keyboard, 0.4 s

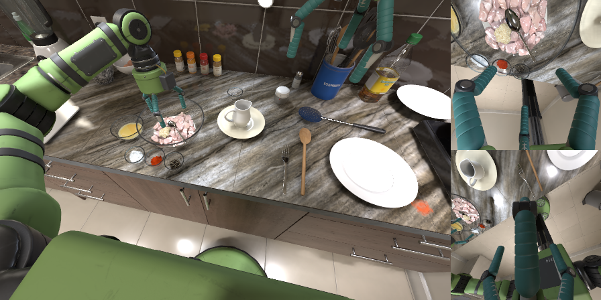R 163 150 282, 0 100 0, 98 0 -20, 102. L -179 387 408, 10 98 -15, 83 0 56, 102. Camera 1428, 0 81 58, 100 0 0

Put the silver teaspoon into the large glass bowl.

esc
